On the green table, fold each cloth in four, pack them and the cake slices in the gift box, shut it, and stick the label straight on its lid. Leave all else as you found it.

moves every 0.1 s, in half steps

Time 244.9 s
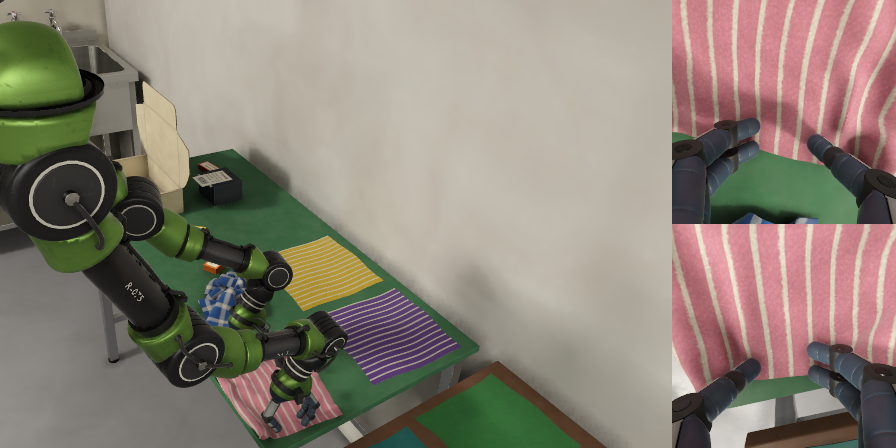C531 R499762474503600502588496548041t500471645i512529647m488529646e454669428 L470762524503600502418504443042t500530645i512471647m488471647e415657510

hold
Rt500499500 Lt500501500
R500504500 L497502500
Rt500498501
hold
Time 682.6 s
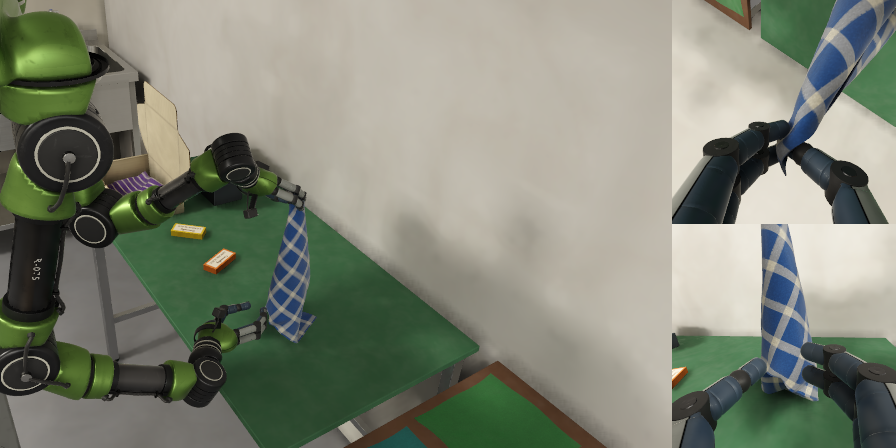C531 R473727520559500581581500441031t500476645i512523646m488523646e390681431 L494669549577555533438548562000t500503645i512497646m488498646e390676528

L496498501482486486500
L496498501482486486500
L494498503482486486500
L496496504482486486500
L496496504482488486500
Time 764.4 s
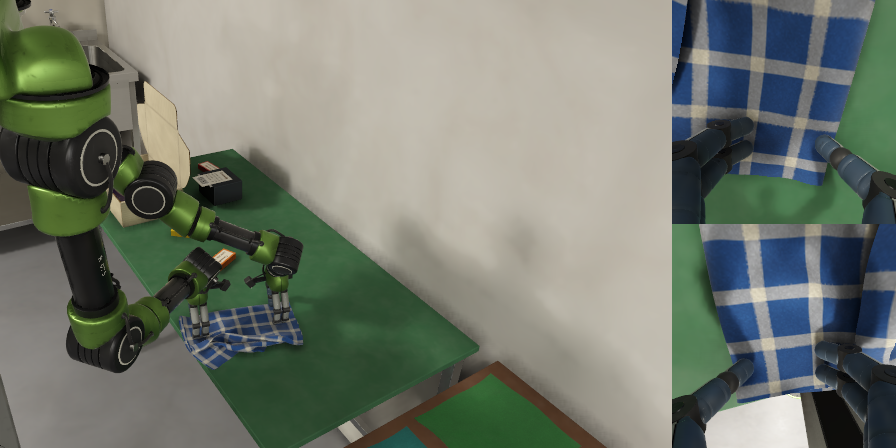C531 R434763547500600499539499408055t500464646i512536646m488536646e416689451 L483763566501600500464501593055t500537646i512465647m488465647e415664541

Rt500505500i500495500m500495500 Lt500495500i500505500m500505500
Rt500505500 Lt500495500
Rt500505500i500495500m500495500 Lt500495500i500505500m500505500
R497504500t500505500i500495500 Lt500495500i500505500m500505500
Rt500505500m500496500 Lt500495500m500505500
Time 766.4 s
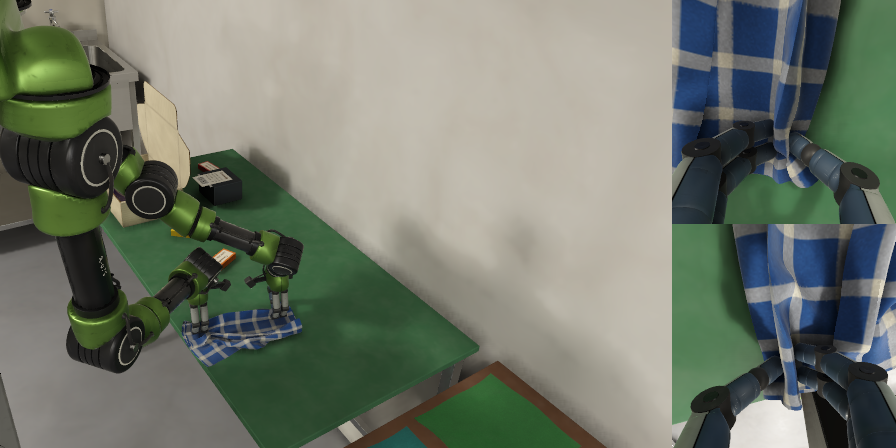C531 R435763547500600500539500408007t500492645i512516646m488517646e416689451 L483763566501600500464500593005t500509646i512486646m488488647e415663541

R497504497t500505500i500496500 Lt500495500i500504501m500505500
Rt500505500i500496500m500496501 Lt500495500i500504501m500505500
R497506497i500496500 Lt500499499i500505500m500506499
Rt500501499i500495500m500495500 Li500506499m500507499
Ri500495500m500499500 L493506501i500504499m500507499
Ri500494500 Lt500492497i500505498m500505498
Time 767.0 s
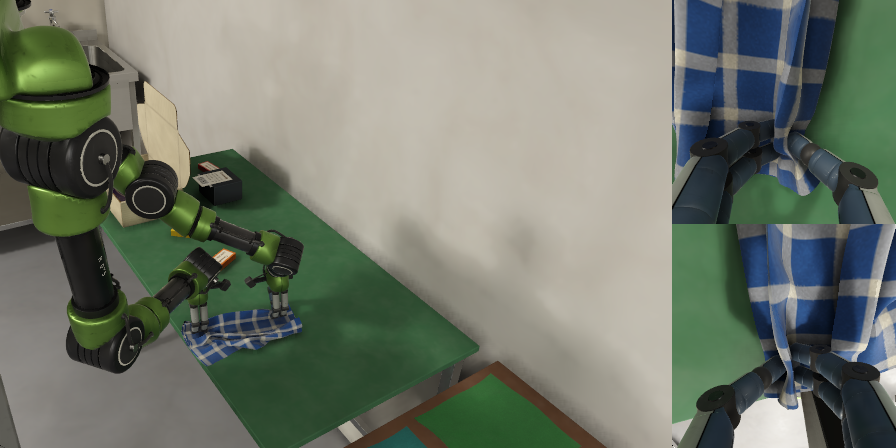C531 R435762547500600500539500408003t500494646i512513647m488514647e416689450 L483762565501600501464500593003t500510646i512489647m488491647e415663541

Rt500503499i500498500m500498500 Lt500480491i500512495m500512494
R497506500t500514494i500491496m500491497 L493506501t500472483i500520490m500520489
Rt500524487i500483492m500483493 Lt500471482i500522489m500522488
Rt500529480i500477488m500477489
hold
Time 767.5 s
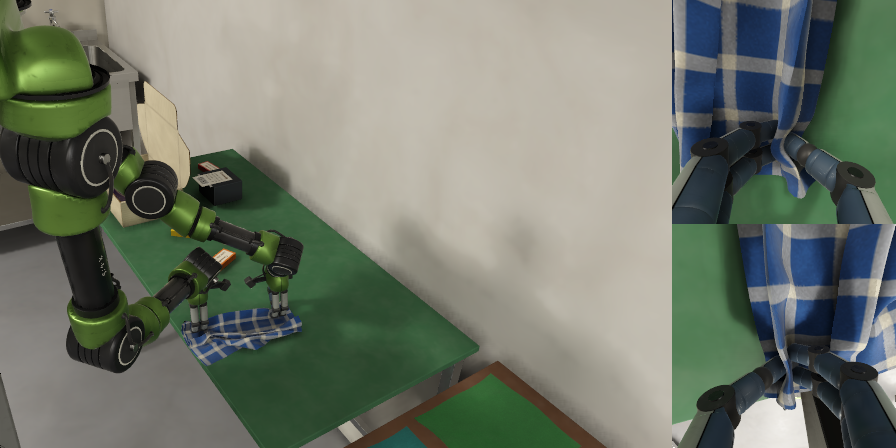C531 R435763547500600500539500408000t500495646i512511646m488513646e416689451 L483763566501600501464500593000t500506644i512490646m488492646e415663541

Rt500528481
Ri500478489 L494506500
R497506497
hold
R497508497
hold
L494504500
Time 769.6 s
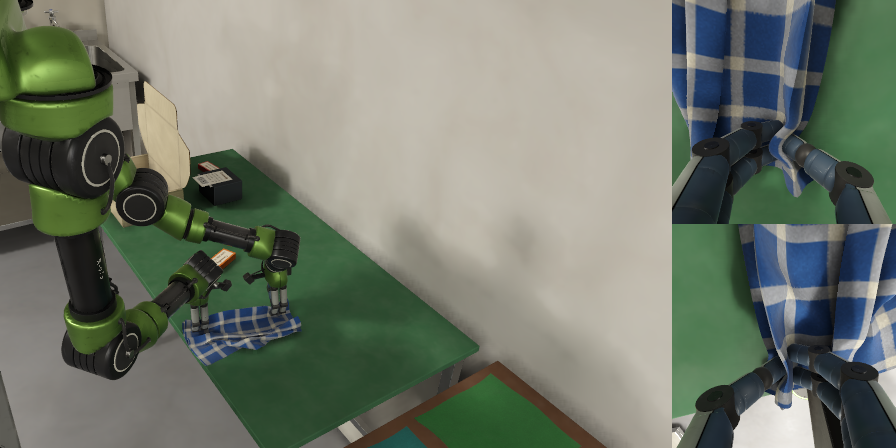C531 R435760547498600508537508408000t500495645i512511646m488512646e415689446 L483760566505600493464508593000t500504644i512491646m488492646e407670541

R508446488522498504500 L499444499482494484500
R512446486521496502500 L500444497484494482500
R513446485520494504500 L504446499485492484500
R515448487518494502500 L506448500485492487500
R516446485515494502500 L507448499488492487500
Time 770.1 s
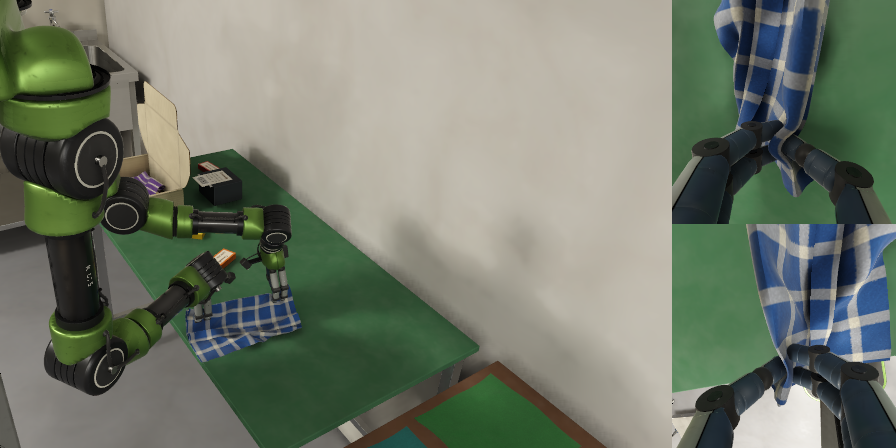C531 R438748545494597523539524411000t500495645i512511646m488512646e411689438 L484748565517597482461523589000t500504644i512491646m488492646e397676543

R515448484514496501500 L507448499489492488500
R515446484513496499500 L509446498494490487500t500475484
R515448484511494498500 L510446496495490488500
R516448482510494496500 L509448495496490490500
R518448484510494496500 L509448498496490490500
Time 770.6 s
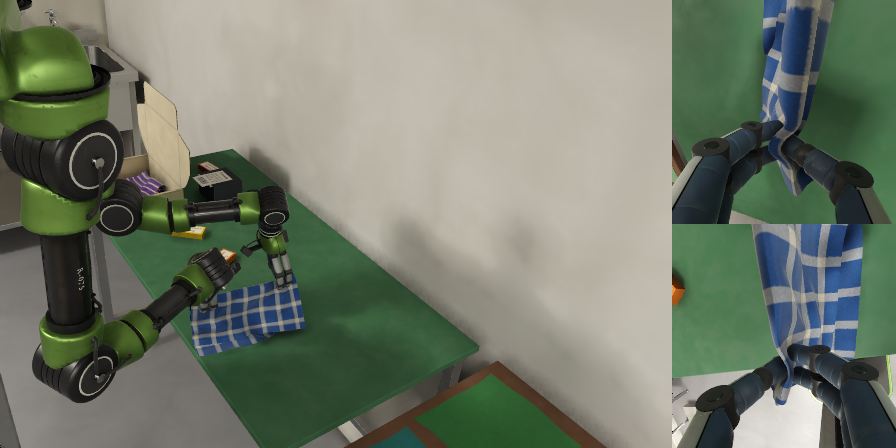C531 R442737541494594532542532415000t500496645i512511646m488512646e408689434 L486737565527594479457531585000t500504644i512491646m488492646e394678543

R516448485510494496500 L507448502496488490500
R515448487509494495500 L506446503498488489500
R513448488509494495500 L504446504498488489500
R509454492509494495500 L503454503499490490500
R506464495507496496500 L500464503499492493500
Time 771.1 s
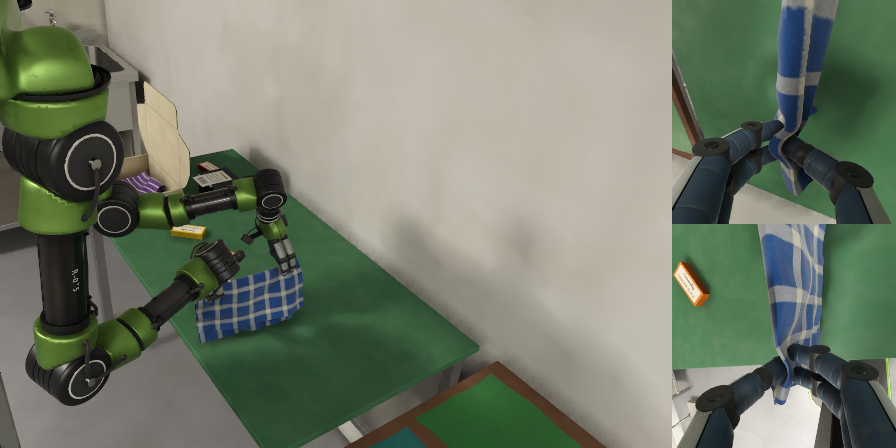C531 R445726539495592539547536420000t500496645i512511646m488512646e406688432 L488726565536591480453536581000t500504644i512491646m488492646e393679543

R503478497 L500478500499494496500
R501488499
hold
L499498501
hold
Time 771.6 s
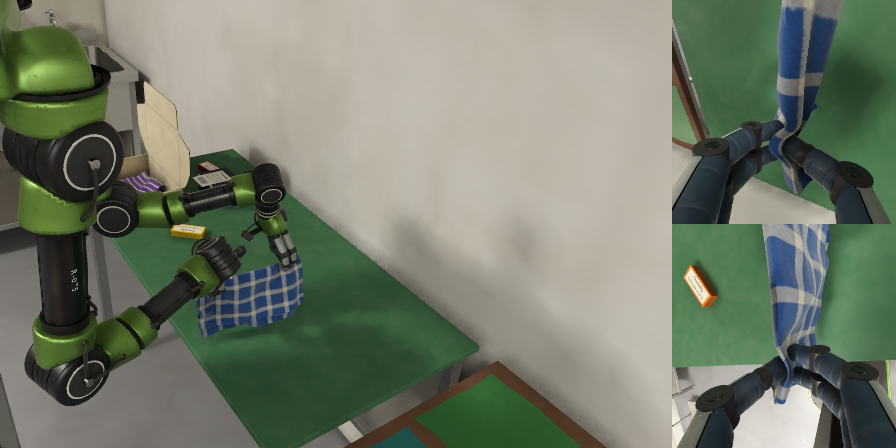C531 R446724539496591540548537421000t500496645i512511646m488512646e406688432 L489723565538590480452537579000t500504644i512491646m488492646e392679543

hold
hold
hold
hold
hold
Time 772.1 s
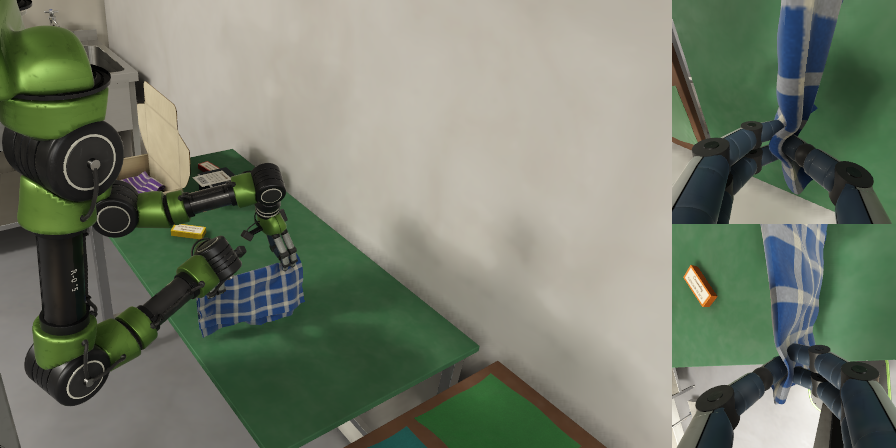C531 R446724539496591540548537421000t500496645i512511646m488512646e406688432 L489723566538590480452538579000t500504644i512491646m488492646e392679543

hold
hold
hold
hold
hold
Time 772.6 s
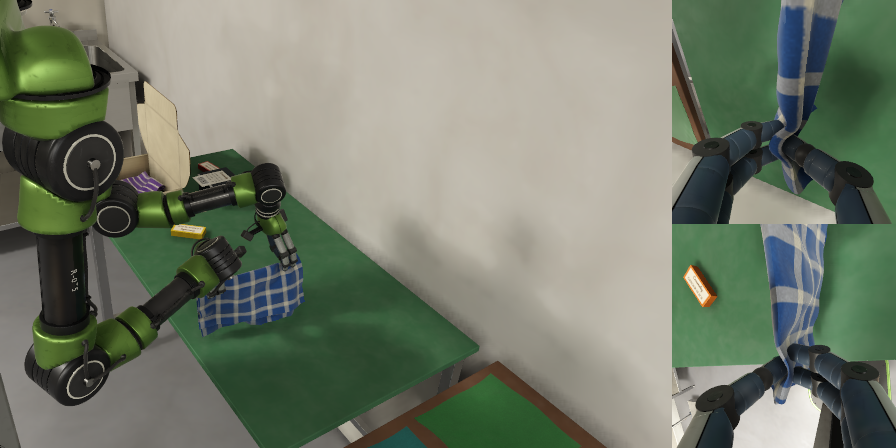C531 R446724539496591540548537421000t500496645i512511646m488512646e406688432 L489723566538590480452537579000t500504644i512491646m488492646e392679543

hold
hold
hold
hold
hold
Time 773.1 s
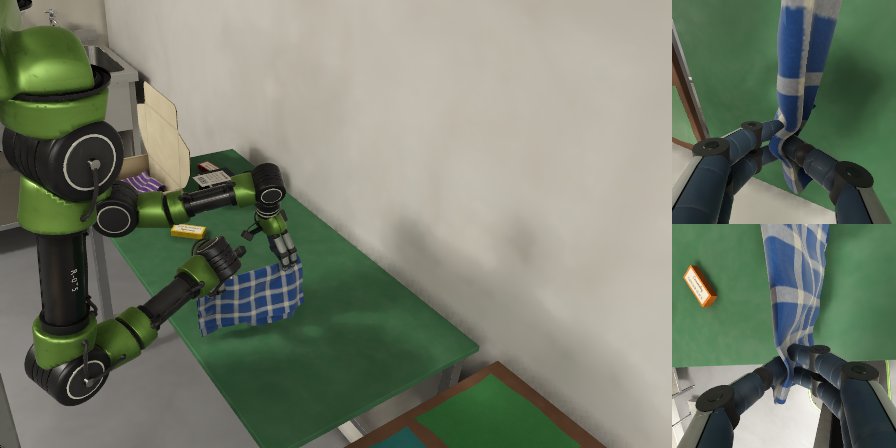C531 R446724539496591540548537421000t500496645i512511646m488512646e406688432 L489724566538590480452537579000t500504644i512491646m488492646e392679543

hold
hold
hold
hold
hold
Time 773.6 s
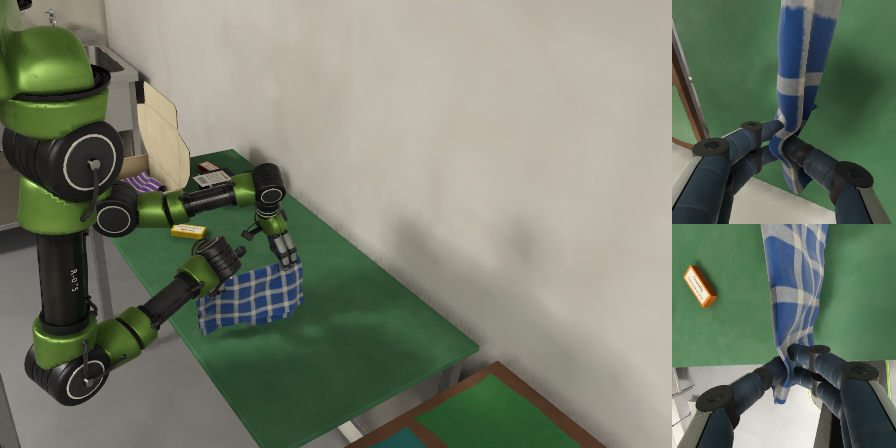C531 R446724539496591540548537421000t500496645i512511646m488512646e406688432 L489724566538590480452537579000t500504644i512491646m488492646e392679543

hold
L497498497
R499498493 L500498492
R502496485 L504496483
R507496475497500500500 L510496472500502500500
R511494468496502498500 L514494462
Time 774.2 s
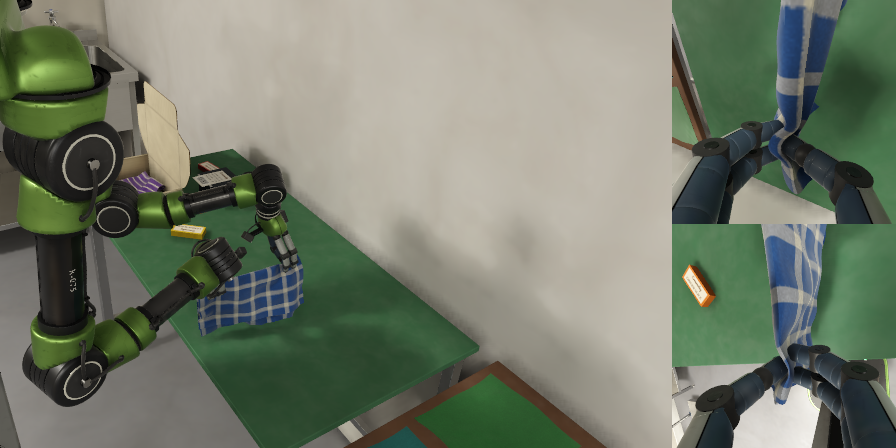C531 R446723537496592540548537421000t500496645i512511646m488512646e405688432 L489723563538590480452537579000t500504644i512491646m488492646e393679542

R513494464494502500500 L518494457500504500500
R513494461494502500500 L518494457
R513494461494502500500 L516494455500504500500
R513496461493502498500 L516496455
R510496461493502498500 L516496455499504499500
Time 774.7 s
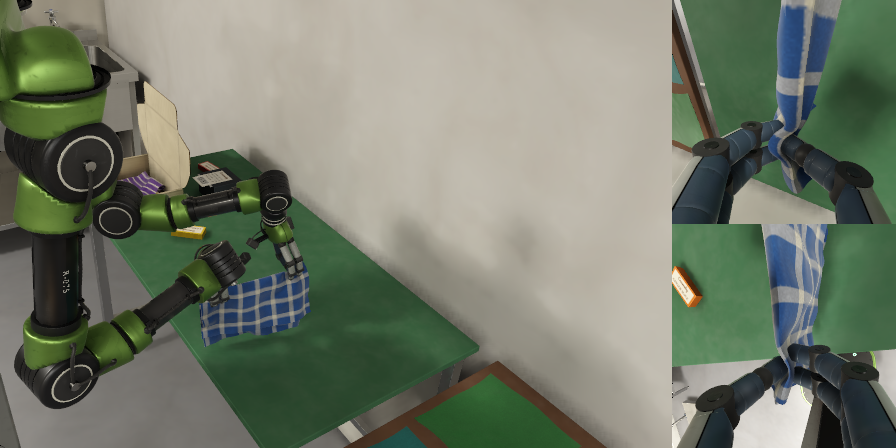C531 R450722529497593536547534418000t500496645i512511646m488512646e402688430 L493722554537591480454537580000t500504644i512491646m488492646e396677540

R512498459493502498500 L516498455
R512498459493502498500 L516498455
R515500460493502498500 L516498455501502499500
R513500458494502497500 L516498455
R513500458494502497500 L515500454500502500500
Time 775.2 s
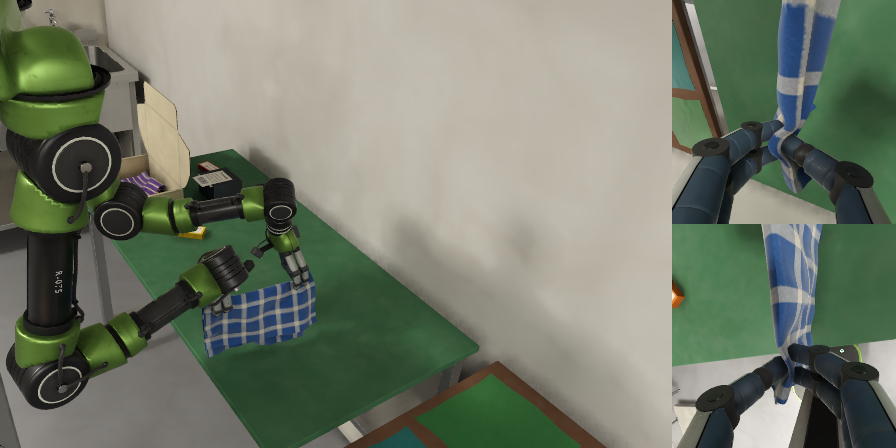C531 R453722520498595532546529416000t500496645i512511646m488512646e399687430 L497722545537590479455537581000t500504644i512491646m488492646e399676536

R512502459493502495500 L513502455
R512502459 L513502455
R510504466494500497500 L510502464500502500500
R507502472494500497500 L508502471
R504502483 L504502483
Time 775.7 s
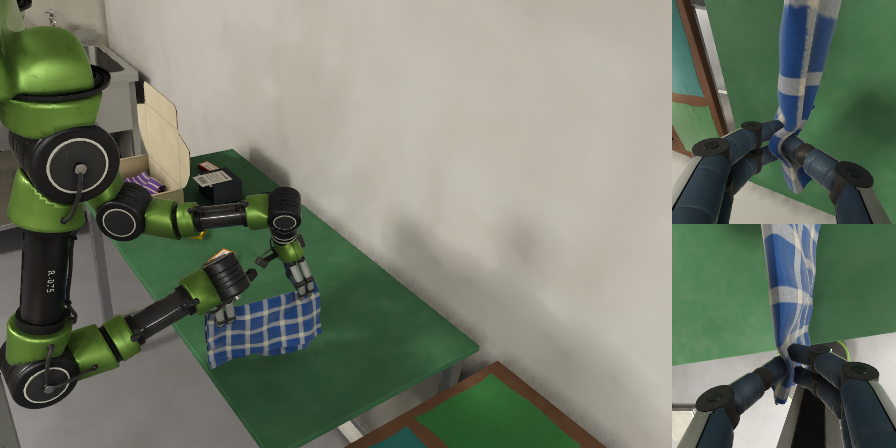C531 R456723512500596529546525415000t500496645i512511646m488512646e396687429 L500723536537591479456537582000t500504644i512491646m488492646e402674533

hold
hold
hold
hold
hold
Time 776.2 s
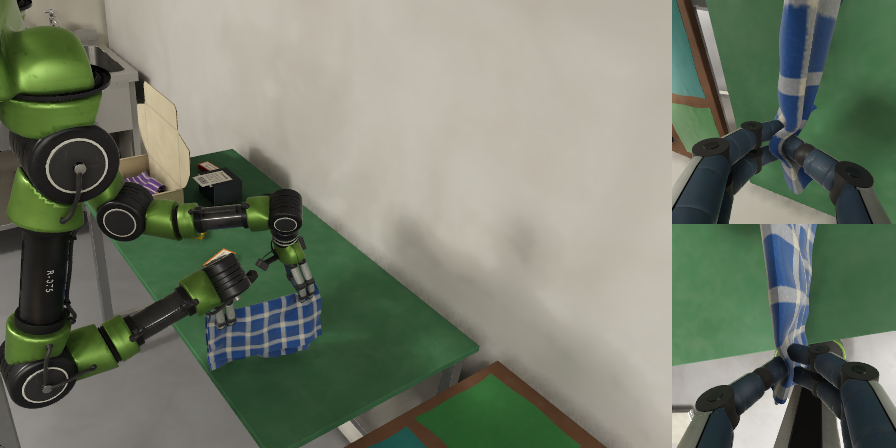C531 R456723511501596528546524415000t500496644i512511646m488513646e395686429 L501723535537591478456537582000t500504644i512491646m488492646e402674533

hold
R496498501
hold
hold
hold
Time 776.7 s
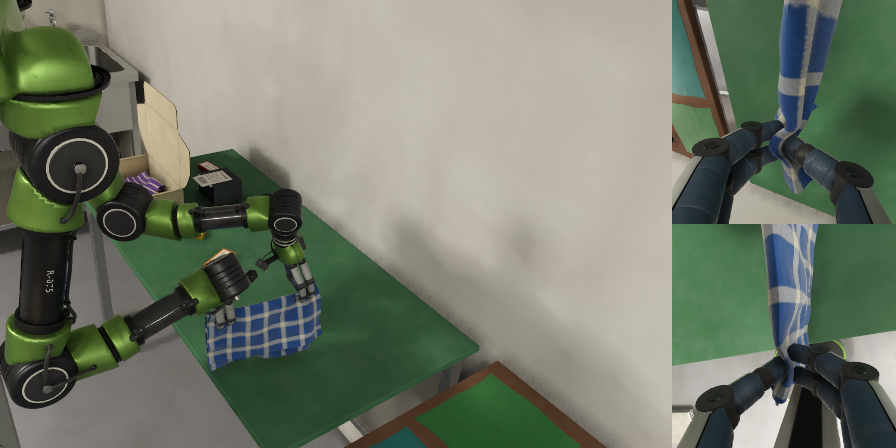C531 R456723511501596528546524415000t500496644i512511646m488513646e395686429 L501723535537590478456537582000t500504644i512491646m488492646e402674533

R496504504 L496504504
R495512507499500501500t500527483 L494510508
R491518514 L491518514501500501500
R488524519496500501500 L488524519
R486526523496500501500 L485526525501500504500
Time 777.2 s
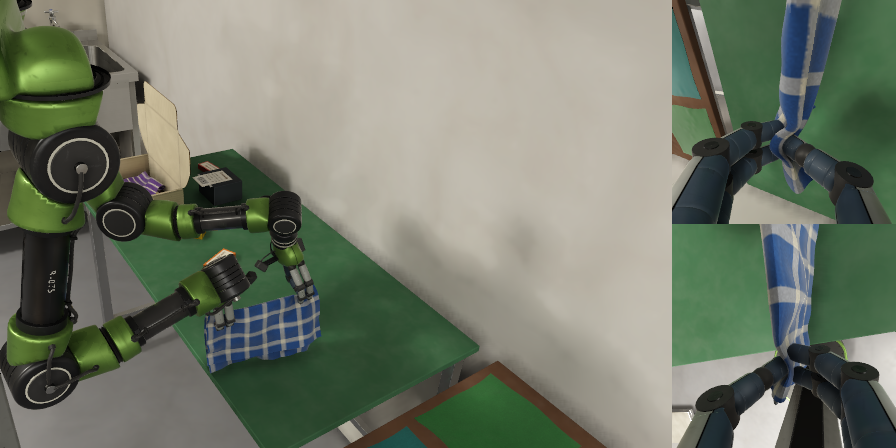C531 R455726513500596527546523414000t500496644i512511646m488513646e396687429 L500726537536591479456537582000t500504644i512491646m488492646e401674534

R485526528496500501500 L485528528501502504500
R483524529497500503500 L483524529503502506500
R483524529497500503500 L483524529
R482524527497498503500 L482524527503500506500
R480524529 L482524527
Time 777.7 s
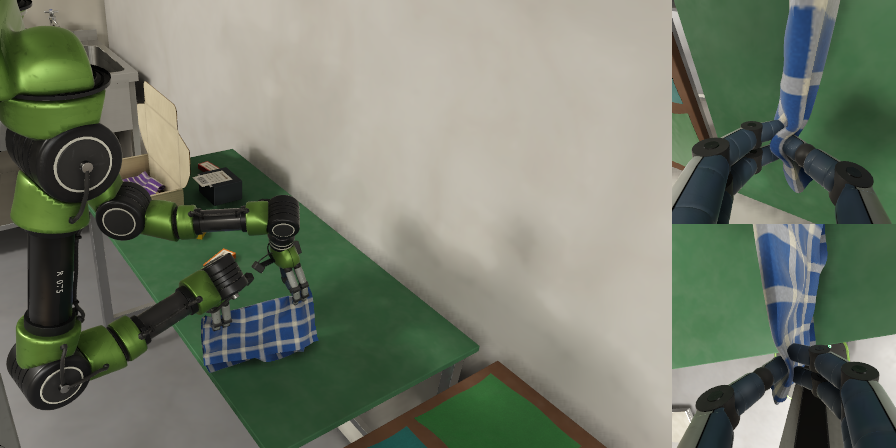C531 R452732519498597523546521414000t500496644i512512646m488513646e400687429 L497732543532592480456534583000t500504644i512491646m488492646e400675536

R480524529499500501500 L482522527503502506500
R480524529497500503500 L482524527503502506500
R482524527496500501500 L482524527504502507500
R483524526 L482526527504502507500
R482526527497500500500 L483526526504502507500
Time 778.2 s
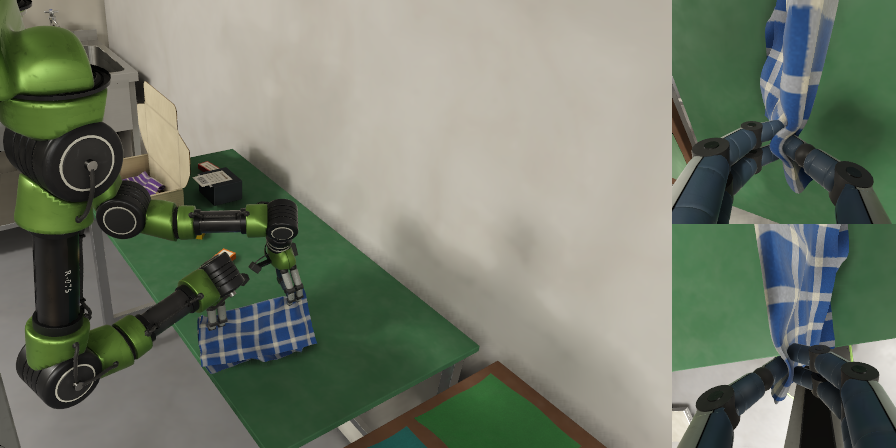C531 R449737525497598521546520413000t500496644i512512646m488513646e404688431 L493737549528594481455530584000t500504644i512491646m488492646e400675537

R482526527497498500500 L483526526504502507500
R482526527 L483524526504500507500
R482526525497500503500 L483526526504500507500
R482526525497500503500 L482526525504500507500
R480526526496500501500 L482526525504502507500
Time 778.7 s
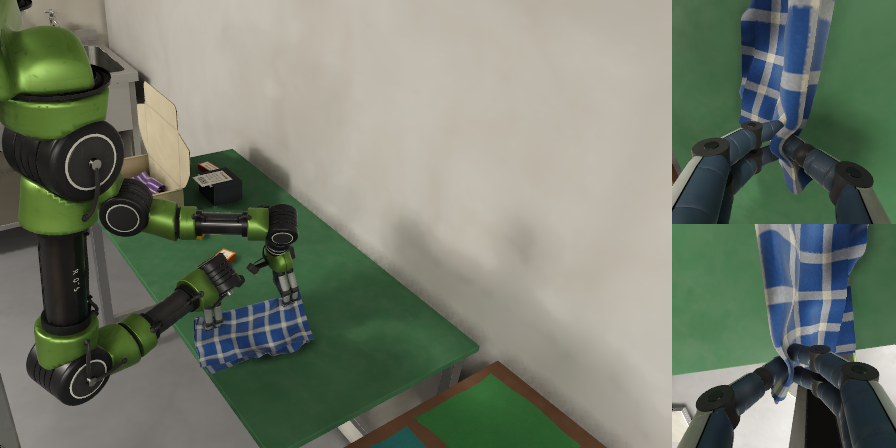C531 R445743530496598519546518413000t500496644i512512646m488513646e407689433 L490743554522596483454525585000t500504644i512491646m488492646e400675539

R482526527 L482526525504502507500
R480528526494500500500 L482526525505502509500
R482528525494500500500 L482526525505500509500
R483526526494500500500 L482526525505500509500
R482526525494500500500 L483526526507500510500
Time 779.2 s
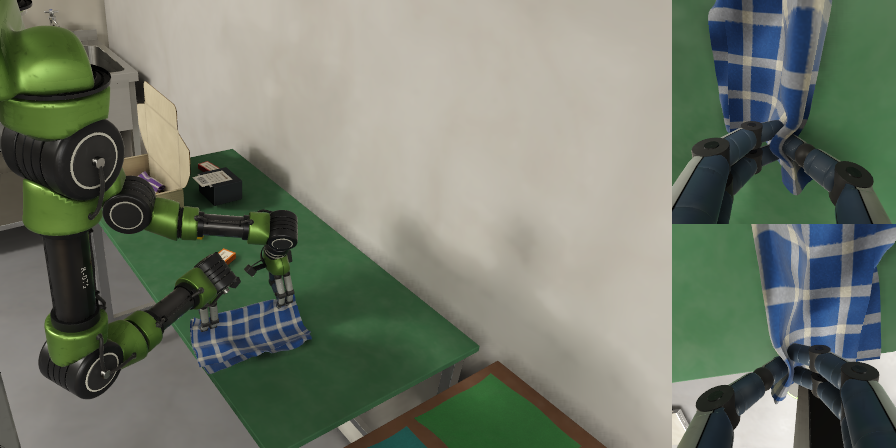C531 R442749535496599515546515413000t500496644i512512646m488513646e410689437 L487749559517598486453520586000t500504644i512491646m488492646e402674541

R483526526494500500500 L483526526508502509500
R480526526494498500500 L483526523508502509500
R480526526493498498500 L482528525508502509500
R482526527492500497500 L482526525508500509500
R482526527490500498500 L482524525509500510500
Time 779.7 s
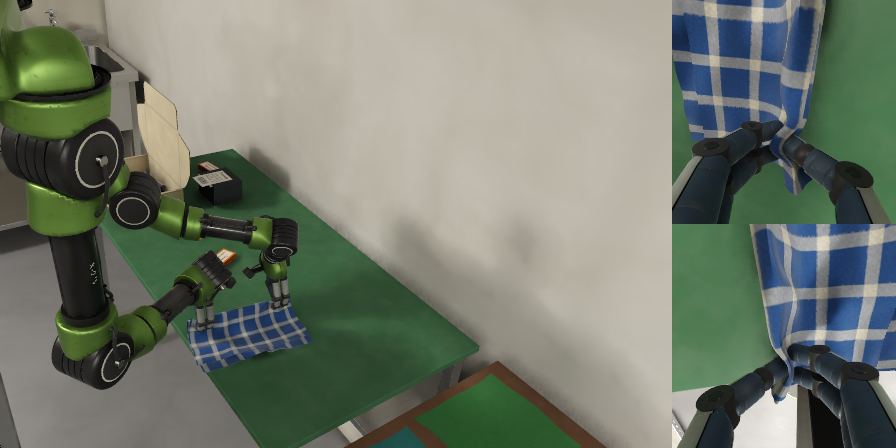C531 R438755542497600509547510412000t500496644i512512646m488513646e413689442 L483756566509599491453512588000t500504644i512491646m488492646e405671542

R480524529489500497500 L482524525511500509500
R480524526489500497500 L482524525512500510500
R483520523490500495500 L484520520512500508500
R486516518492500497500 L487514515510500508500
R491508511494500497500 L491508508
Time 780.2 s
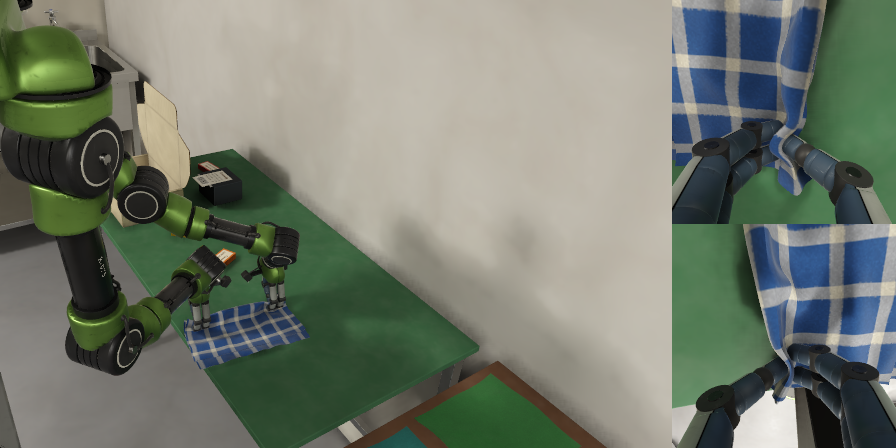C531 R435760547499600502547502412000t500496644i512512646m488513646e416689450 L480761571502600499453502588000t500504644i512491646m488492646e409668543

hold
hold
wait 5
R497500500 L497500500
R497502500 L497502500
hold
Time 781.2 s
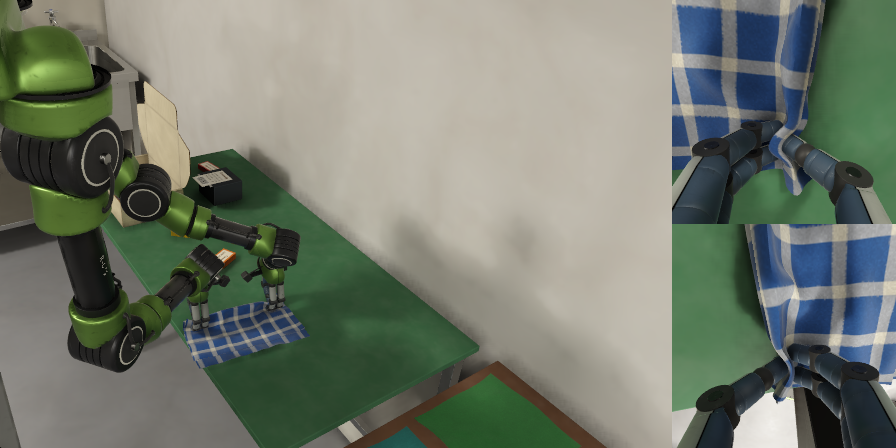C531 R434761547500600500547500412000t500496644i512512646m488513646e416689451 L480761571501600500453501588000t500504644i512491646m488492646e411667543

L499502499
R499500499
L499500499
R499500499
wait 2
Rt500524485i500479490m500480491 Lt500478486i500517491m500519490
Rt500506495i500494496m500494496 Lt500496495i500503497m500503496
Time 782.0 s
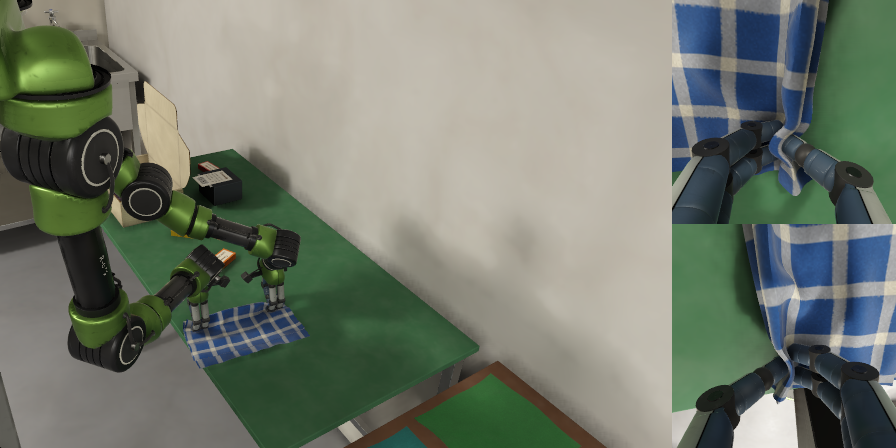C531 R435761547500600500547500412000t500496644i512512647m488513646e416689451 L480762571501600500453500588000t500504644i512491645m488492646e411666543

Rt500479501i500516500m500515500 Lt500522501i500481501m500481500
Rt500471501i500525500m500525500 Lt500534502i500471501m500472501
Rt500467502i500528501m500527501 Lt500534503i500471502m500471502
Rt500478500i500516500m500516500 Lt500520500i500483500m500482500
Rt500490500m500506500 Lt500507500i500494500m500492500
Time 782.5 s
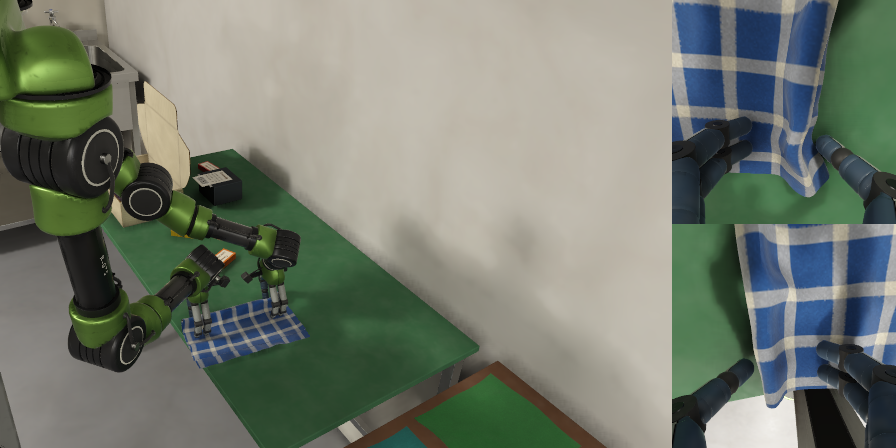C531 R435761547500600500547500412059t500462645i512538647m488538646e416689451 L480762571501600500453500588059t500539645i512462647m488463647e411666543

Lm500498500
R499500499
L497500500
R499502499 L497502500
L497502500
L499502499
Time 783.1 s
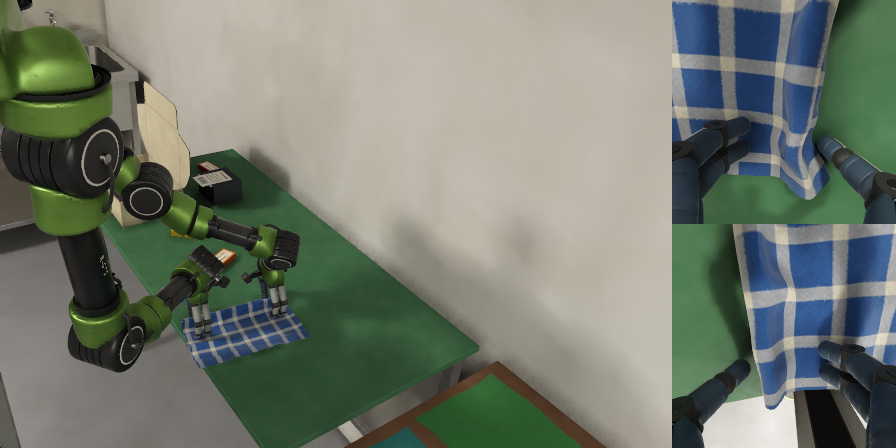C531 R435762547500600500547500412061t500461645i512538646m488539647e416689451 L480762571501600500453500588060t500539646i512462647m488462647e412666543

L499502499
R497502500
L496504498
hold
R500500500 L496502498
Li500499500m500499500
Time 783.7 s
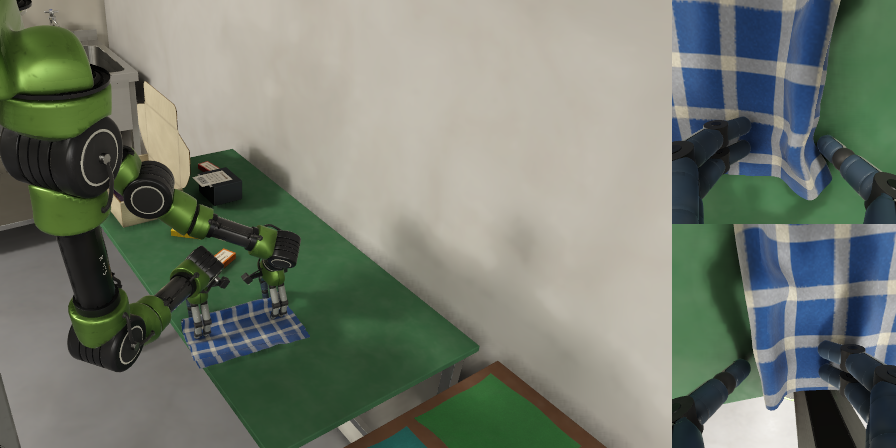C531 R434762547500600500547500412061t500461645i512538646m488539647e416689451 L480763571502600500453501588060t500539646i512463646m488463647e412665543

R500502500 L494500500
hold
R499502499
Rm500499500 Li500499501
L496500498m500499500
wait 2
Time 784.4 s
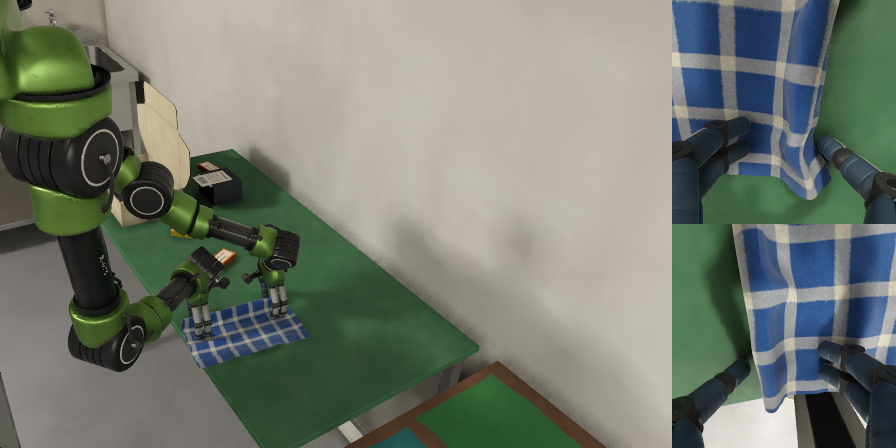C531 R435762547500600500547500412060t500461645i512538646m488538646e416689451 L480763571502600500453501588060t500539646i512462647m488462647e412665543

R499486499506500503500 L496488501496500496500
R500472497514500506500 L494472503488500490500m500501500
R502448493522498509500 L490448509478500482500m500501500
R502430490528496507500 L484430515474500480500
R506428489520488495500 L478430520484504488500i500501499
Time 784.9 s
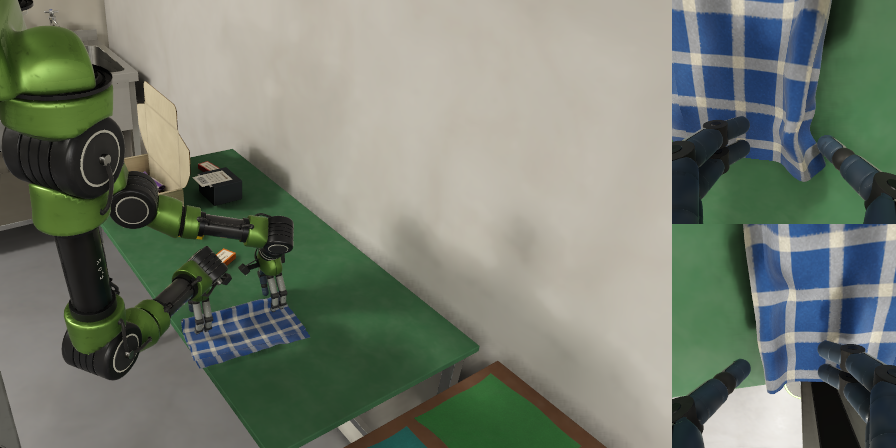C531 R435757547496600509547509412060t500461645i512538646m488538647e415689446 L479758572508599492453511587061t500539646i512461647m488462647e401674544

R513436488509480478500 L476438524496508498500
R525442486500476467500 L473448533504510507500
R533444483495474462500 L470454541508510512500
R541446479495472462500 L467456547511510512500
R544450476496472460500 L465456545511512512500
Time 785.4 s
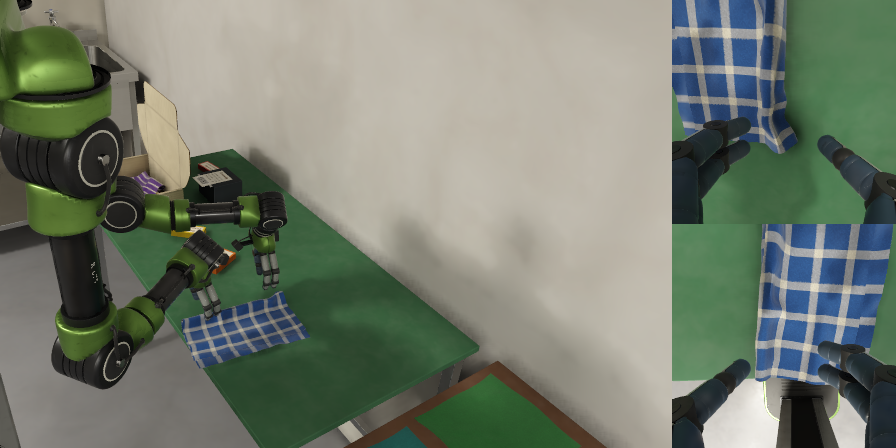C531 R440744544512598514561504421060t500461645i512538646m488538647e413689441 L474745579507599489458513590060t500539646i512462646m488462647e394677546

R542456475499470460500 L466460540507512507500
R541462474502470463500 L469464531501512504500
R542468472506468465500 L469470528497512503500
R547472471507466466500 L469472523496512501500
R551474470507466466500 L468474521494512500500
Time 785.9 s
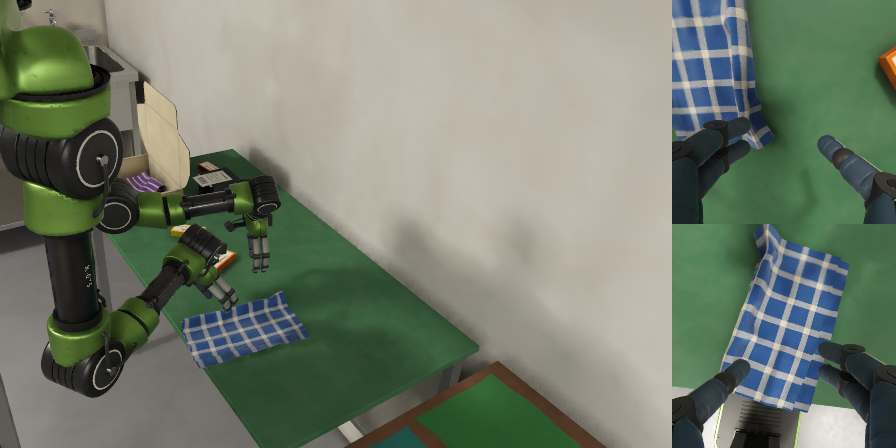C531 R450735539534592521576486437060t500461645i512538646m488538647e411689436 L467738587502600491465509593060t500539646i512462646m488462647e390679547

R551476470507466466500 L467474517494512500500
R551480470507466466500 L467476514494512500500
R549480471509466465500 L467478511494512500500
R546484474507464466500 L471480507493512498500
R545488478507464466500 L477482505493512498500
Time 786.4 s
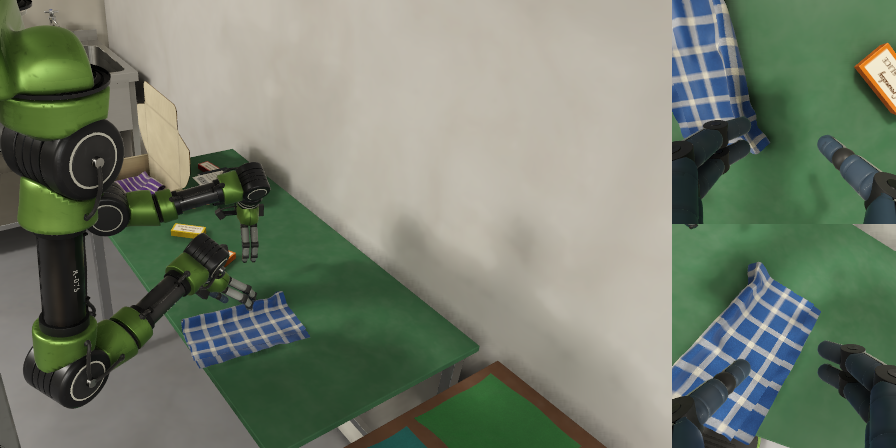C531 R463730533549578539585468458060t500461645i512538646m488538647e406688430 L460732590501599486475513596060t500539646i512462646m488462647e384682548

R542492481506466468500 L480482502494514500500
R542492483506466468500 L484482501496514498500
R540494485504466466500 L483484499496514498500
R540494485504464466500 L483486499496512498500
R539496486504464466500 L483486496496514498500
